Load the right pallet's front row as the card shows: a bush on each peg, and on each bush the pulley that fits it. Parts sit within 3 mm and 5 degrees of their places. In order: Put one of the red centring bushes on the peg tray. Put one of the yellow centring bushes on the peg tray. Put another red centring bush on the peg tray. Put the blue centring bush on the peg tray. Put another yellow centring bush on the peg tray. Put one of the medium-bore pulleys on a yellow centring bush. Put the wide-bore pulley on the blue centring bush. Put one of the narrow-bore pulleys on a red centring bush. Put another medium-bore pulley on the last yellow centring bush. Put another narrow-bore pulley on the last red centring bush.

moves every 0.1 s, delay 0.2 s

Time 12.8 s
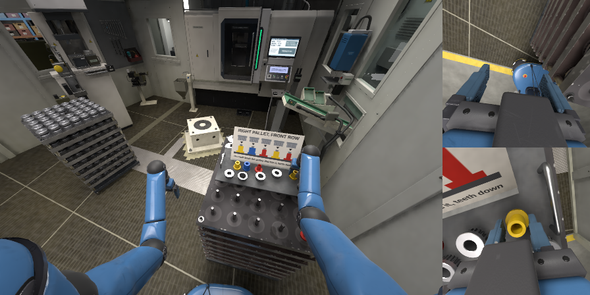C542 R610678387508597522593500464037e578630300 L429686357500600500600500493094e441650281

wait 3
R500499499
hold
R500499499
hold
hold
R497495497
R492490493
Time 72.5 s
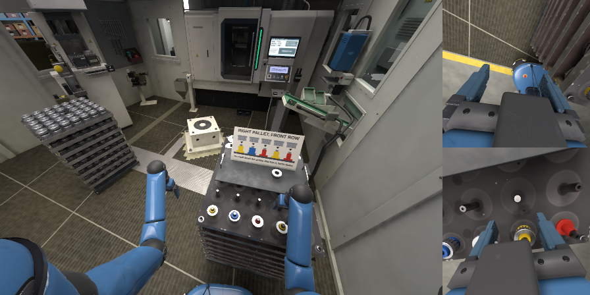C542 R578676340506597523597500476072e560655260 L429686357500600500600500493094e441650281

R506481549
R506488550499500500500
R507496551
R507502551499500500500
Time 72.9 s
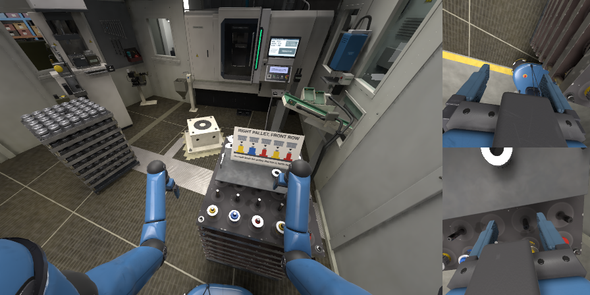C542 R580667358506597524597500476072e563649276 L429686357500600500600500493094e441650281

R506505546499500500500
R506506538499500500500
R505506527
R503505518500500500500
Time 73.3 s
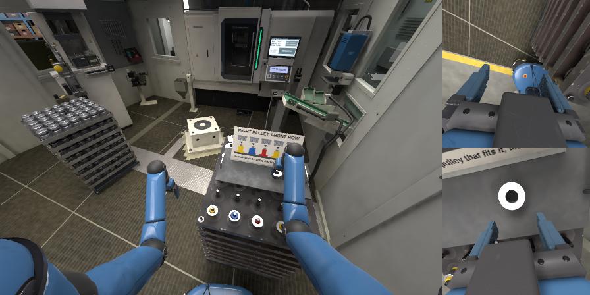C542 R583667380505598521597500476072e566638294 L429686357500600500600500493094e441650281

R501503509
hold
hold
hold
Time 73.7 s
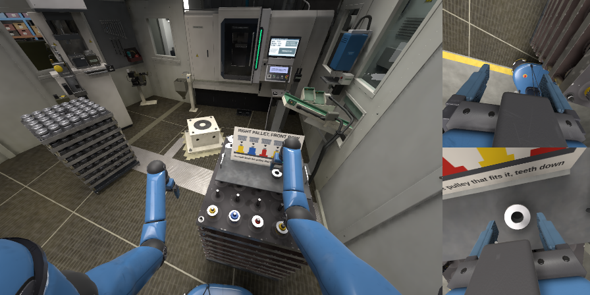C542 R584669389505598520597500476072e567631301 L429686357500600500600500493094e441650281

hold
R501510500
R501521500
R500525500
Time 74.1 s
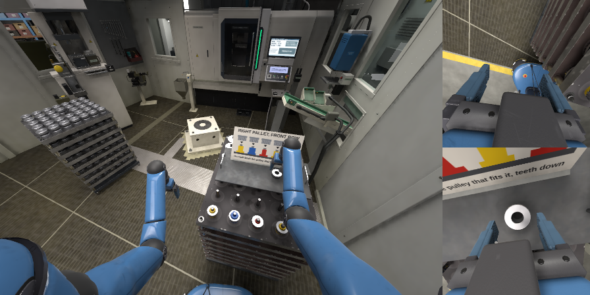C542 R584669389505598520597500476072e567631301 L429686357500600500600500493094e441650281

R500522500500500500471
R500515499
R500506499
R500501500
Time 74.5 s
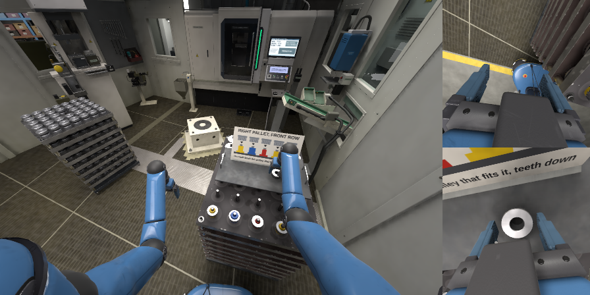C542 R585680389505598520597500476072e567633299 L429686357500600500600500493094e441650281

R500500500
hold
hold
hold
